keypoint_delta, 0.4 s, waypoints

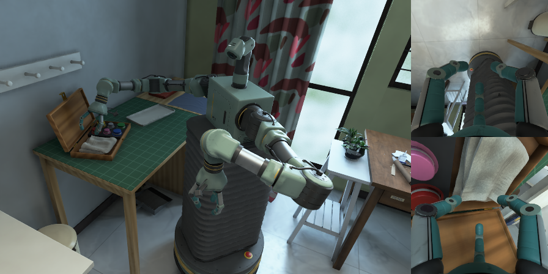R -525 739 1226, -22 84 -50, -15 -54 -83, 74, tips 0 -45 147, 39 23 147, -39 22 146. L 65 642 652, 0 100 0, -100 0 -5, 48, tips 0 32 146, 28 -16 147, -28 -16 147. Base. Camera 817, 4 51 86, 100 -8 0

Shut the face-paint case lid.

R507407504497502512496502501t500501500i500500500m500500500 L500422500496501500505501500t500500500i500500500m500500500 B500500500
